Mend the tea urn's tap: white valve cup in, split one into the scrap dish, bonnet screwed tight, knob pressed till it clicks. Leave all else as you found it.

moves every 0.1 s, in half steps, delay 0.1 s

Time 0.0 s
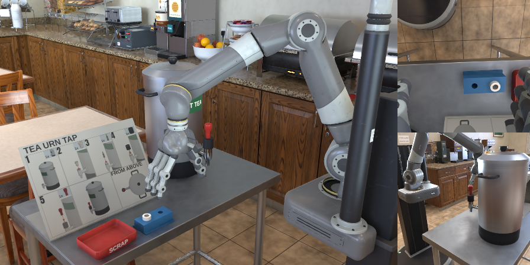C520 R486647548500600500422500437152t500408676i530590678m500590678r470590678e574533550

hold
Ri500503499r500503499
Ri500513494r500513494
Ri500520490r500520490
Ri500528483r500528483
Ri500522485r500522485
Ri500512491r500512491
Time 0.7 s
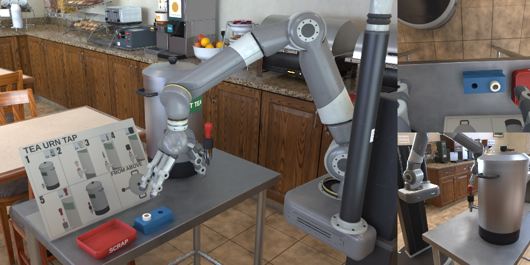C520 R486647548500600500422500437152t500407676i530618663m500590678r470618663e574533550

Ri500506495r500506495
Ri500503497r500503497
Rt500501500m500499500
R506490513t500509500i500502498m500491500r500502498
R516476534500498500500t500512500m500488500
R525462555498494502500t500511499m500489499
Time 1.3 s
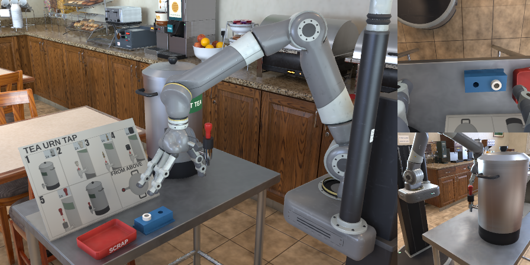C520 R488644551500600500422500437144t500415677i530622660m500582679r470622660e577532550

R532452572498494502500t500509499m500490499
R536448581498494500500t500507500m500489500
R538448585498494500500t500507500m500488500
R539452587500494500500t500507500m500488500
R540454587500494500500t500507500m500488500
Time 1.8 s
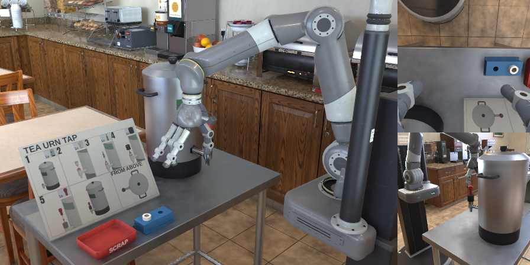C520 R497631573498600499427497432115t500427676i530622660m500564678r470622660e589528550

R539458587498494500500t500507500m500488500
R539460589498494500500t500508499m500488500
R539464593500494498500t500509499m500488498
R541470593500494498500t500509500m500488493
R541482593500494500500t500509500m500488487
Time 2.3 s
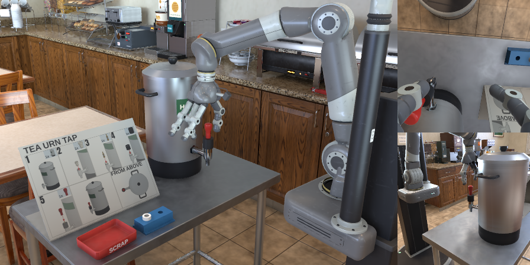C520 R509620598497600497431496427085t500437676i530622660m500546676r470622660e594528552

R541494591500494500500t500510500m500487484
R532508574498496500500t500510500m500490489
R520520547500498500500t500510499m500496495
R510520523502498500500t500512491m500497499
Rt500512487
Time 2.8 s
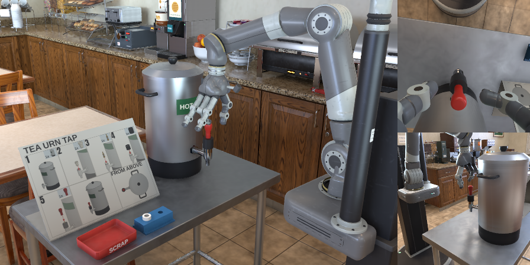C520 R516622614497600496434495425057t500452674i530622660m500532660r470622660e593529557

Rt500512484
R500500500500500500500t500510491m500499499
R500500500t500504501i500501499m500493497r500501499
Rt500496504i500503497m500500499r500503497
Rt500499498m500501501
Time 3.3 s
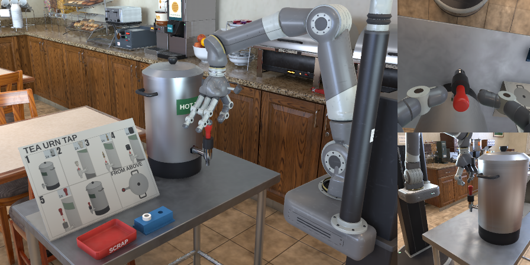C520 R516623615497600496435495425039t500464663i530621660m500527659r470621660e593529558

Rt500501495
R496490503t500504496m500502501
R491476508t500501499i500503497m500498499r500503497
R482474515t500504499i500500499m500491497r500500499
R475484522t500503499i500504497m500499499r500504497
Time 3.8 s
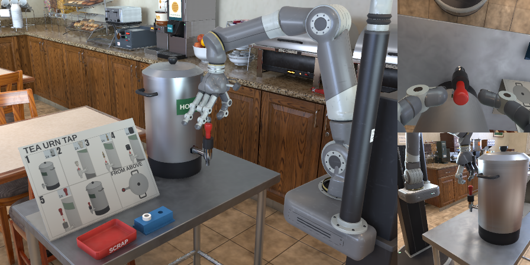C520 R514618616497600496434495425038t500466658i530620661m500527659r470620661e592529559

R476500524t500501500i500503497m500503501r500503497
R483514517i500503497r500503497
R491516508i500505496r500505496
Ri500503497r500503497
Ri500506494r500506494
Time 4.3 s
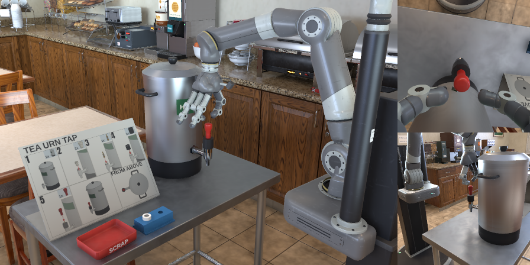C520 R510620620497600496434495425040t500467658i530620661m500530660r470620661e588531563

hold
Ri500505496r500505496
R500508502
R500522502500498500500i500505496r500505496
R502534500i500504496r500504496
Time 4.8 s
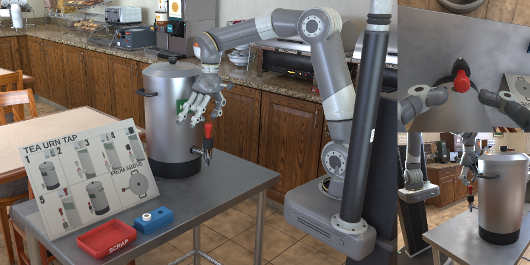C520 R510623620497600496435495424040t500467658i530622659m500530660r470622659e588531564

R500540500i500502498r500502498
R500540500
R500538500t500502500m500499500
R502532500t500506500m500495500
R500524500
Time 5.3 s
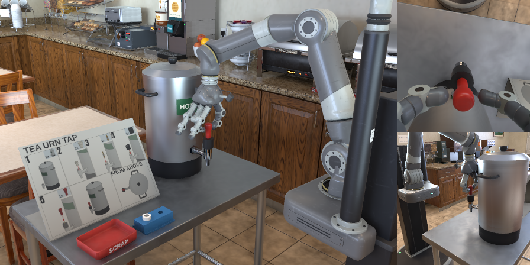C520 R510633620497600496435495424037t500469658i530624657m500529660r470624657e586533566

R500514500m500495500
Rt500503500m500495500
Rm500495500
Rt500503499m500495500
Rt500504499m500495500
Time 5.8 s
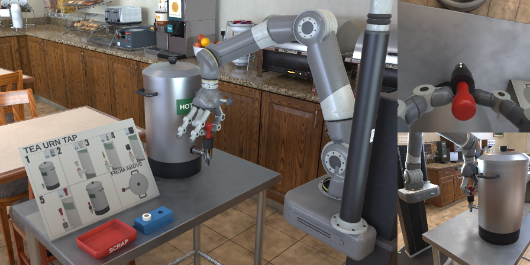C520 R510635620497600496435495424024t500474658i530624657m500521660r470624657e586533566

Rm500495500
Rt500504500m500495500
Rt500504500m500495500
Rt500501499i500499501m500497498r500499501
Rt500505496i500494505m500490494r500494505
Rt500509494i500493506m500484490r500493506
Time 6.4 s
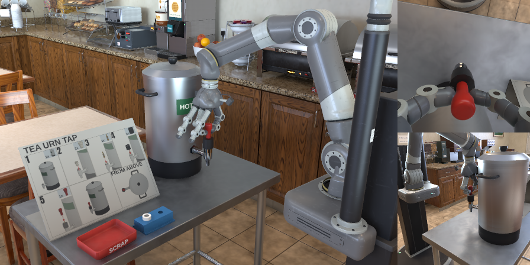C520 R510635620497600496435495424016t500477658i530624657m500517660r470624657e586533566

Ri500492506m500484491r500492506
Rt500511495i500492506m500483491r500492506
Rt500510496i500492506r500492506
R500494500i500492505r500492505
R500484500i500492505r500492505
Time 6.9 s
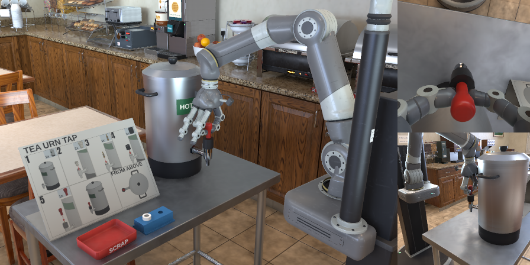C520 R510635620497600496435495424013t500478657i530612667m500515659r470612667e586533566

R500476500i500492505r500492505
R502474500i500492505r500492505
R502480500i500492505r500492505
R500480500500500500500
R500484500
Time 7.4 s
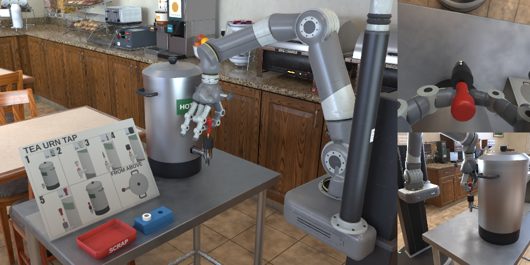C520 R510629620497600496435495424013t500479657i530600674m500515659r470600674e587532564

hold
hold
R504500499
R524498500500498500500t500509496m500485492
R551498500500496500500t500508497m500486493
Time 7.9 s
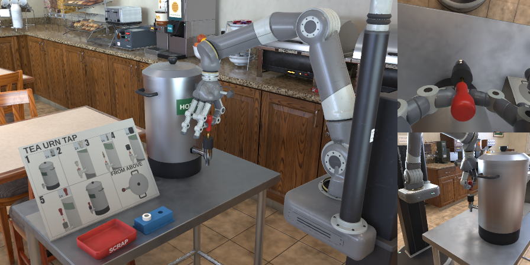C520 R511628620497600496436495424013t500479657i530598675m500515659r470598675e589531563

R575508500500494500500t500507497i500500499m500487493r500500499
R587522502500492500500
R586544506498492500500i500499500m500488494r500499500
R577560512498494500500i500497501r500497501
R564574520500494500500t500506498
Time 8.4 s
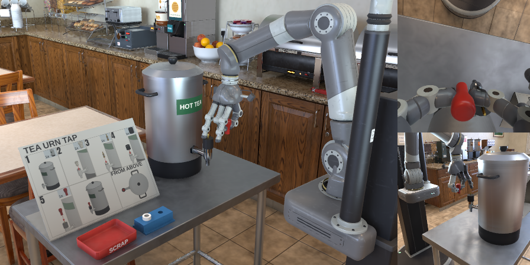C520 R532635621496600495441494420014t500478657i530597675m500515659r470597675e597528558

R553580524500494500500
R543586529500494498500
R536588537500494498500
R529588542500494500500
R526586544500494502500
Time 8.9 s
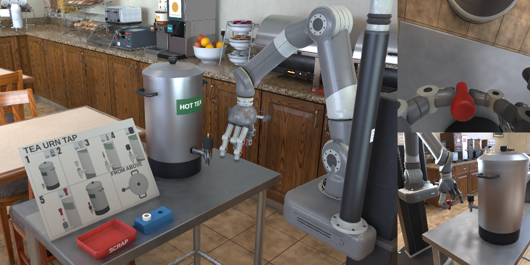C520 R545658629497600494445494416014t500478657i530595676m500515659r470595676e594532570

R522582547502494502500
R519576543502496500500
R513562530
R507548515502498500500m500489494
R503532504
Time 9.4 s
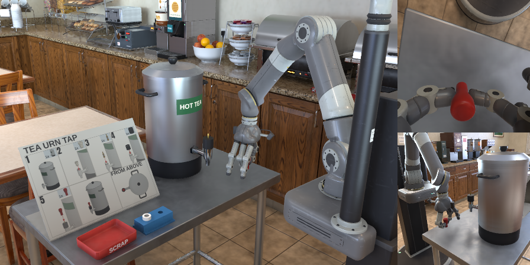C520 R550678640497600494449493414014t500478657i530595676m500515659r470595676e590541586

R500522500t500505498m500492496
R500512500t500502500m500497499
R500506500t500499500m500501500
Rt500497500m500501500
Rt500496500m500502500
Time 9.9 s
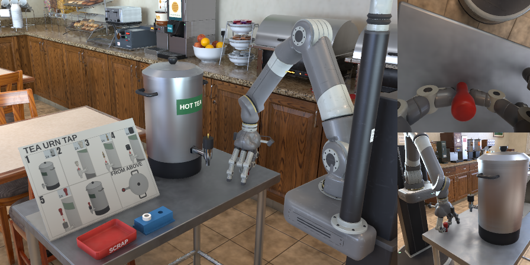C520 R550683640497600495449494414016t500477657i530595676m500517660r470595676e589542587

Rt500495501m500504500
Rt500489502i500514493m500513500r500514493
Rt500492501i500520489r500520489
Ri500522486r500522486
Ri500516489r500516489
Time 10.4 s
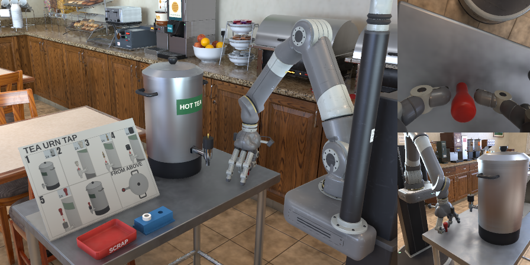C520 R550683640497600495449494414035t500469659i530606671m500527660r470606671e589542587

Rt500500499i500511491r500511491
hold
Ri500502498r500502498
R500496500i500503497r500503497
R500476500i500503497r500503497
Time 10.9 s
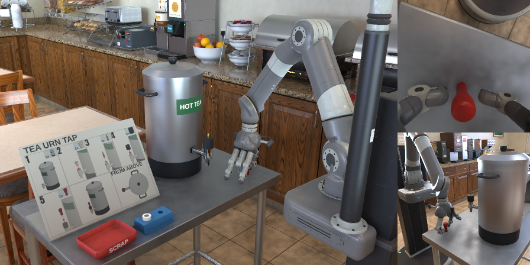C520 R550683640497600495449494414039t500467657i530620661m500530660r470620661e589542587

R500454500t500496501i500503497m500504500r500503497
R500442500500502500500t500494504i500503497m500507504r500503497
R500434500500504500500t500494504i500506494r500506494
R506422499500514500500
R512410496500524500500
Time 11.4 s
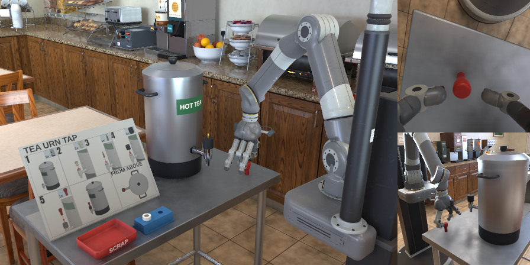C520 R550668640497600495447494415051t500462661i530618663m500536663r470618663e594535577

R515402493500524498500
R513398492500520498500
R500398486500514498500
R485400480500512498500
R464410476500510498500
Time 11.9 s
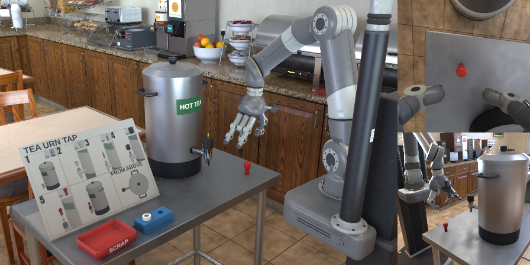C520 R552641637496600497432496427052t500461662i530619662m500537664r470619662e600528561

R443420471498510498500
R424440468498514498500
R411460466500518498500
R405484463500524498500
R405500465502528498500
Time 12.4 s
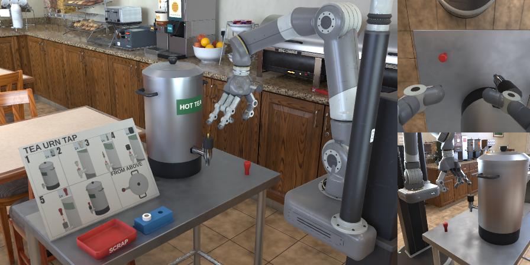C520 R533624628497600498422497437052t500461662i530619662m500537664r470619662e596528558

R414514469502532500500
R429524475502536500500
R446530480502536500500
R457534485500534500500
R470534491500532500500
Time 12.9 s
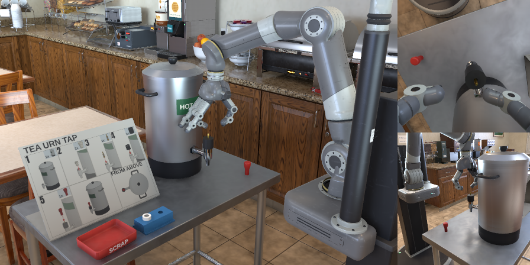C520 R513629621499600500406499466052t500461662i530619662m500537664r470619662e587532563

R485532494500528500500
R493520497500516500500
hold
hold
hold
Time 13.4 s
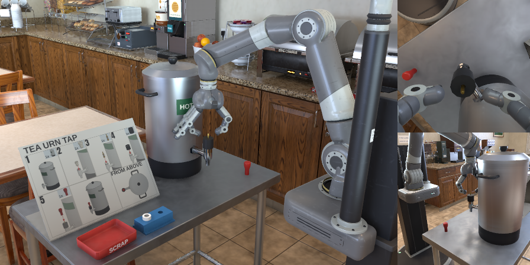C520 R510635620500600500402500482052t500461662i530619662m500537664r470619662e585533564

R502512500
R502526502
R502532502
R500532500t500504497m500496496
R500526500502500500500t500506496m500495496
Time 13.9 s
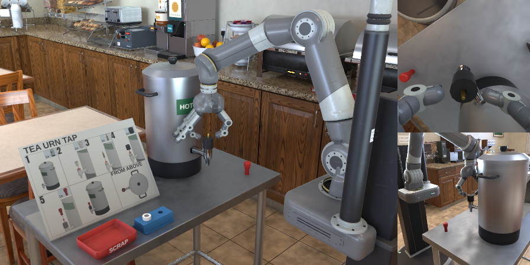C520 R510640620500600500402500482052t500461661i530619662m500537664r470619662e583534566

R500518500
R502510500t500502498m500497499
Rm500495500
R500500500m500495500
Rt500503501m500499500
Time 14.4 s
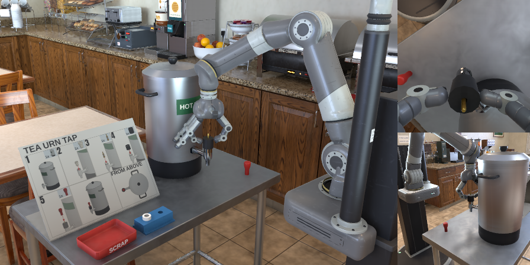C520 R510644620500600501402500482041t500466657i530619662m500530660r470619662e583534566

Rt500507499i500505496m500495498r500505496
Rt500511497i500501499m500489495r500501499
Rt500511496i500496503m500485493r500496503
Ri500492506r500492506
Rt500510496i500493505m500484493r500493505
